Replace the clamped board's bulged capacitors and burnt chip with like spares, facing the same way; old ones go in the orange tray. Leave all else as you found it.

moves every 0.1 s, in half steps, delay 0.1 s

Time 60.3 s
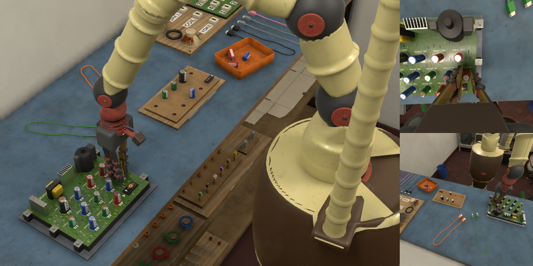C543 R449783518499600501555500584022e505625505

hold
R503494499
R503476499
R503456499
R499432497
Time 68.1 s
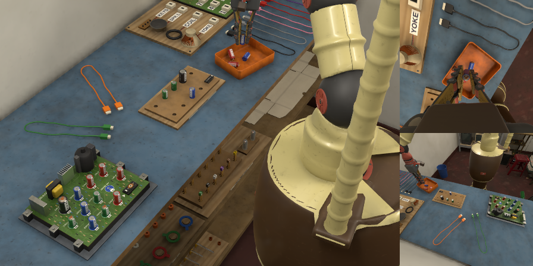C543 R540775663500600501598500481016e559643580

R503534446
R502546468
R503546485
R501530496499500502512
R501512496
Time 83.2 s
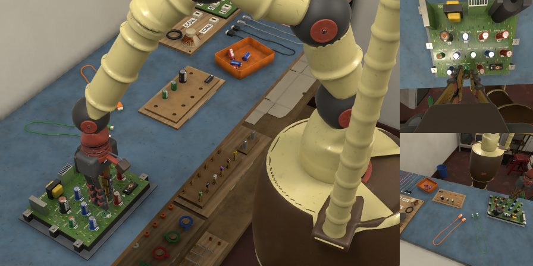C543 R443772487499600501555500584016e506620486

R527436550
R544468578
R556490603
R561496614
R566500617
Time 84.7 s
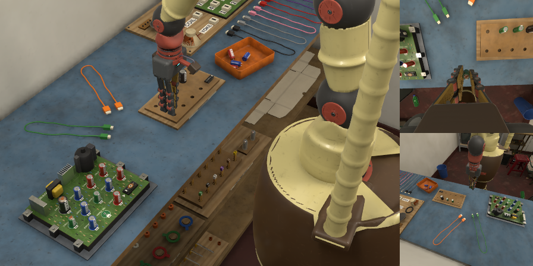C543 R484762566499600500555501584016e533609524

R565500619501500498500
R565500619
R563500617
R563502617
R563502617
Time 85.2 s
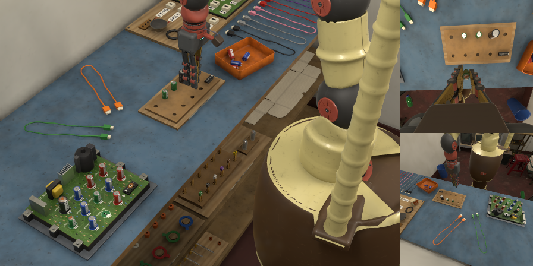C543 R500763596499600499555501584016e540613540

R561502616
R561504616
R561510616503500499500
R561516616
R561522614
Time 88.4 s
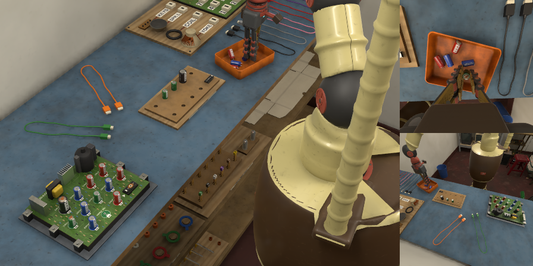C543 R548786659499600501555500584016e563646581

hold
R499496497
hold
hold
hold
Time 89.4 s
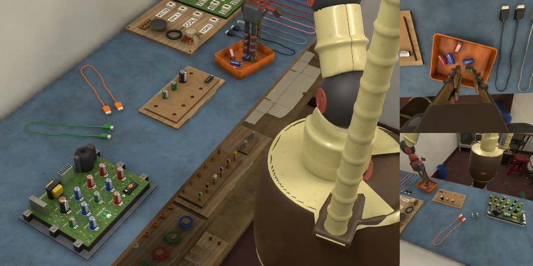C543 R548778658499600501555500584028e563640579

R424478444
R409496434
R406498432
R406498429
R407498427
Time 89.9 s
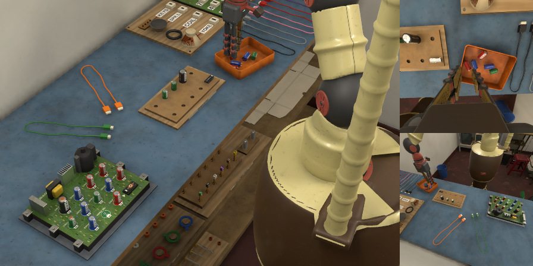C543 R529773645500600501555499584028e553632570

R407498430
R406498432
R404500431500500500500
R406500429
R406498429
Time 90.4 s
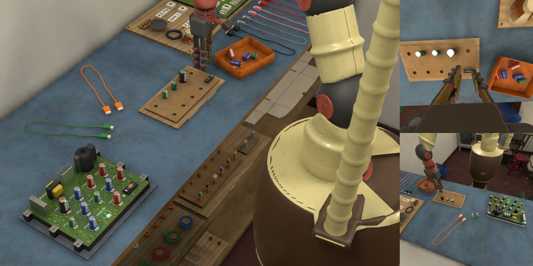C543 R504774627500600501555499584028e540629561

R409498431
R416498436
R423498443
R443498456
R462498470
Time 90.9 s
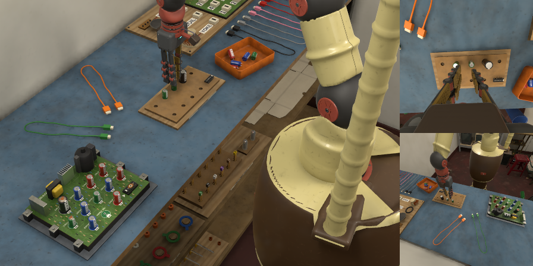C543 R481774610500600501555499584028e527629552

R484496484
hold
hold
hold
R500512500
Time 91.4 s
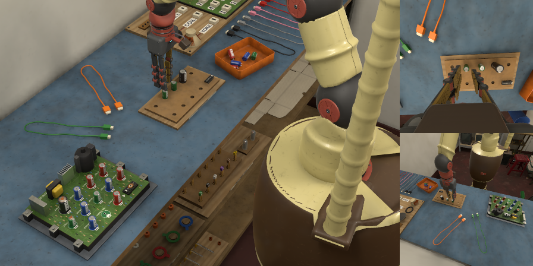C543 R476774606500600501555499584028e525629550

R498526499
R499540497
R501542498
R502538497
R501528498
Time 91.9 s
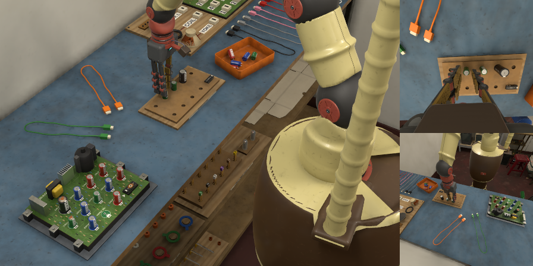C543 R476782607500600501555500584028e523634553

R501514498
hold
hold
R502496497500500500472
hold
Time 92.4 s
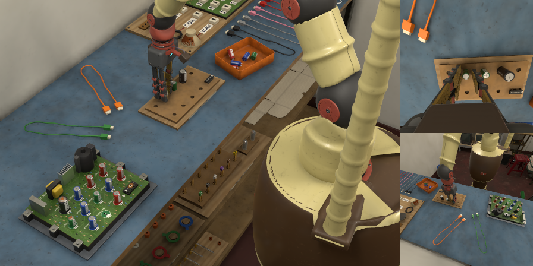C543 R476786607499600501555500584028e522637554

hold
hold
hold
hold
hold
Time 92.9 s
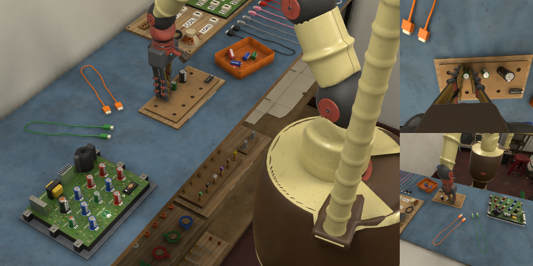C543 R476786607500600501555500584017e522637554

hold
hold
hold
R499482497
R499462497
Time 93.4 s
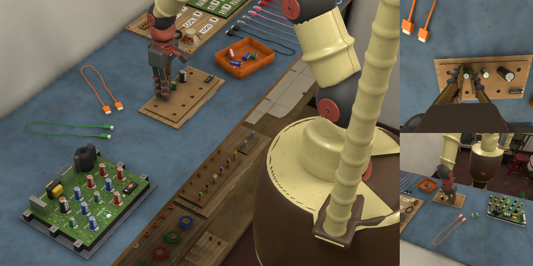C543 R476786607500600501555500584016e522637554

R499430497
R501410491
R495406472
R487422448
R477450419
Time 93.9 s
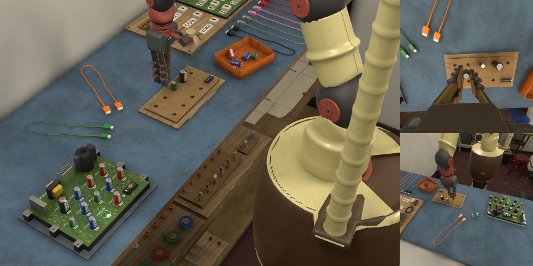C543 R475768603499600501555500584016e526626548

R471474401
R469490389
R468492389
R471494389
R472494392
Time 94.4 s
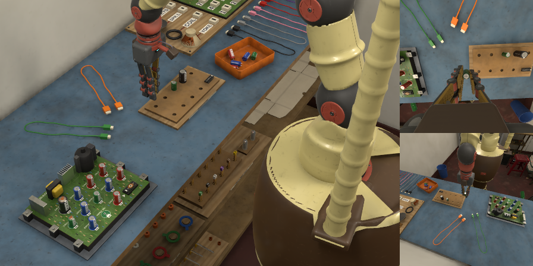C543 R467763577500600502555499584016e524617533

R472494392
R472494392
R470494391
R470494391
R472494392
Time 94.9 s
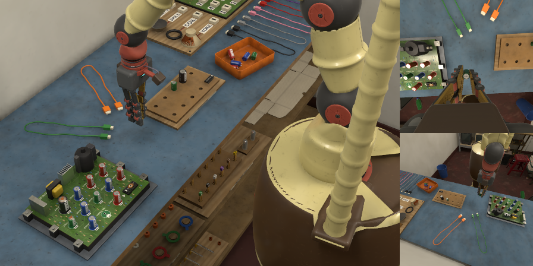C543 R459762549500600502555499584016e521613518

R472494392
R471494393
R471494393
R471494393
R471494393
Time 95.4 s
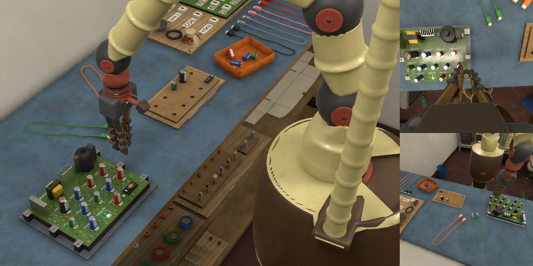C543 R452761521500600502555499584016e518611504

R471494393
R471494393
R473500400
R477512409
R483536436
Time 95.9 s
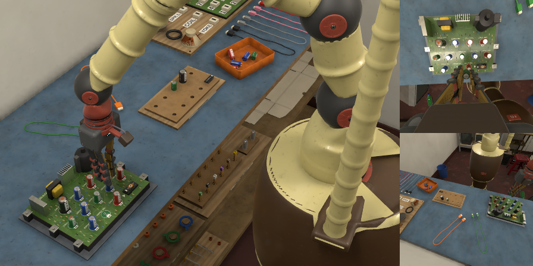C543 R444762493500600501555499584016e514612490

R489560463
R497568486
R501560498
R503546502
R503534502
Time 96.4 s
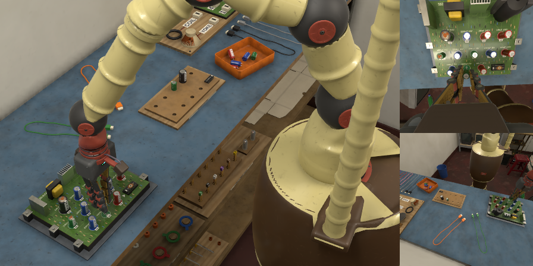C543 R442776486500600500555500584016e505621486

R502518501
hold
hold
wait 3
R505496503
hold
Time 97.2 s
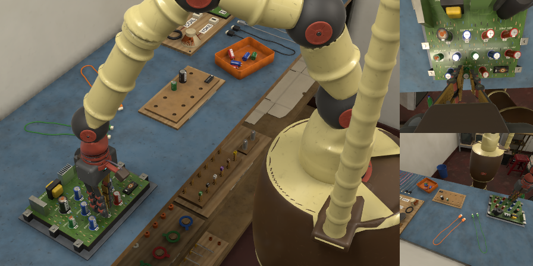C543 R442780486499600500555500584016e503624486

hold
R502496501
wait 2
R502500501
R503502499
R503502499
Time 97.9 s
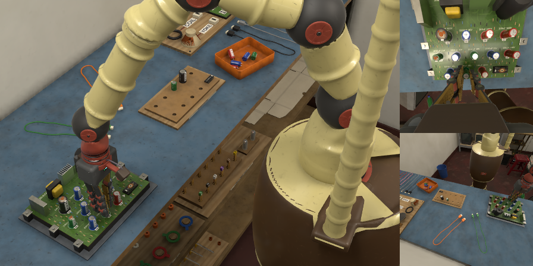C543 R442780486499600500555500584016e503624486

R503502499
R503504502
R503504502
R502502501
R502502501
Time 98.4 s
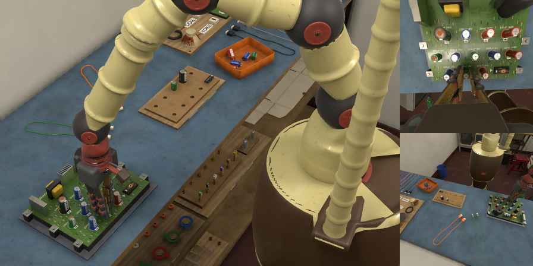C543 R442782486499600500555500584016e502625486

hold
R502498501
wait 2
R504504501
R504510501
R504516501
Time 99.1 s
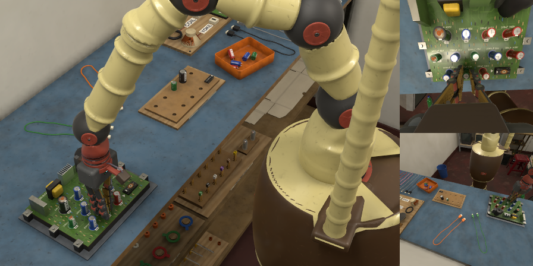C543 R442783486499600500555500584016e501626486

R504520501
hold
hold
hold
R506516502
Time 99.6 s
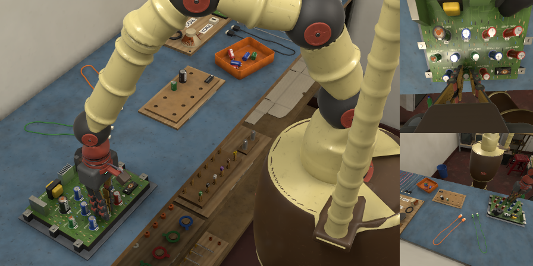C543 R442783486499600500555500584016e501627486

R506514502
R503504502
R503494502502500501512
R502492501
hold
R502492501500500500500
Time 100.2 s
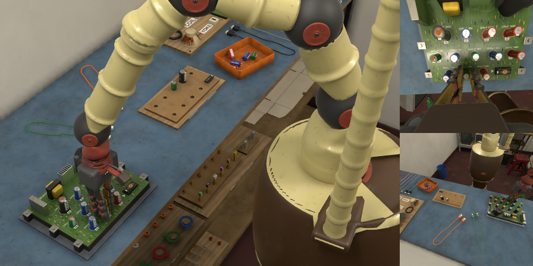C543 R442783486499600500555500584016e501626486

hold
hold
R504494501
R504478501
R502456501
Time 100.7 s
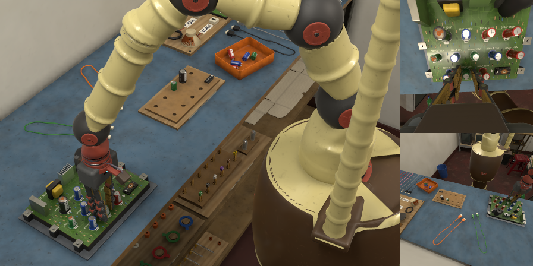C543 R442783486499600501555500583028e502626486

R497432501
R492424497
R473438487
R448464477
R425486468
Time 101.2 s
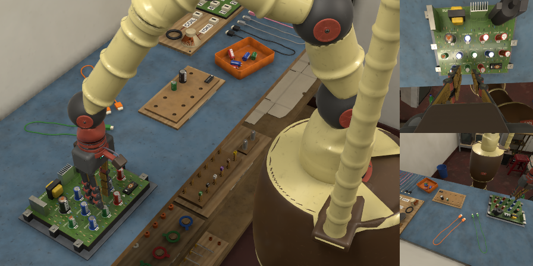C543 R440768485499600500555500583028e508618485

R419502467
R439520473
R465540484
R489552495
R500556500
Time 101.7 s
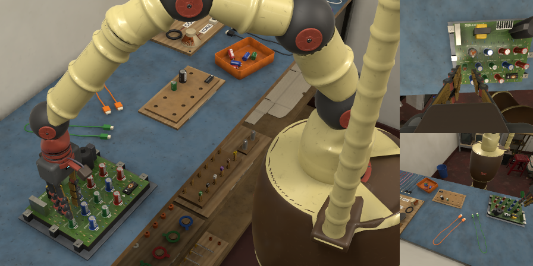C543 R423772478500600501555499583028e498627482

R504548501
R504536501
R500516500
hold
hold
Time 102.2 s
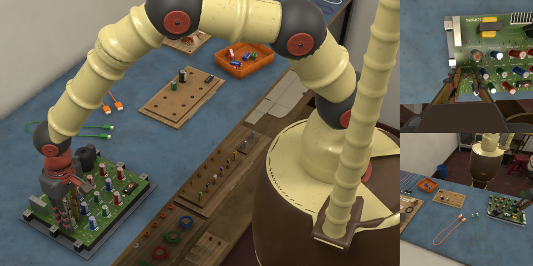C543 R423783478500600501555500583028e493634481

R503496502500500500472
hold
hold
Re488500497
hold
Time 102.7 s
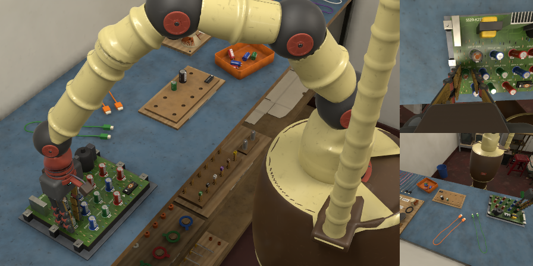C543 R423783478500600501555500583028e493635481

hold
hold
hold
hold
hold
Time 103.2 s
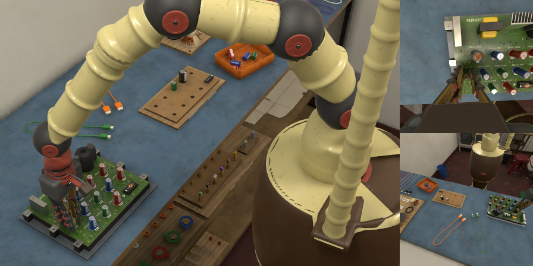C543 R422783478499600501555500583016e493634481

hold
hold
R504486501
R504470501
R503442502
R503422502
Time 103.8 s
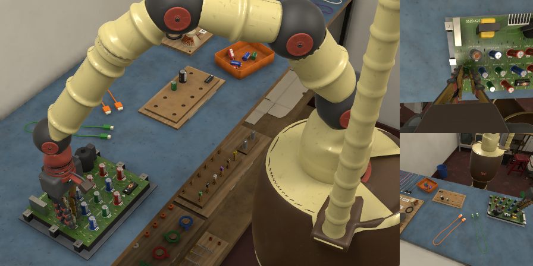C543 R423780478499600501555500583016e494632481

R509410508
R518414520500502500500
R535438545500510500500
R555466573501518498500
R572488594499526497500
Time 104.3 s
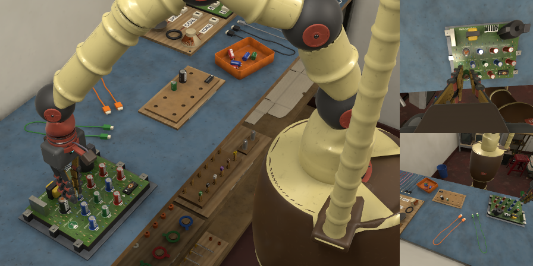C543 R427761484499600501559500581016e504619484

R579496604500530500500
R583500606500534500500
R583500606501538498500
R581498608501540498500
R581500608503540499500
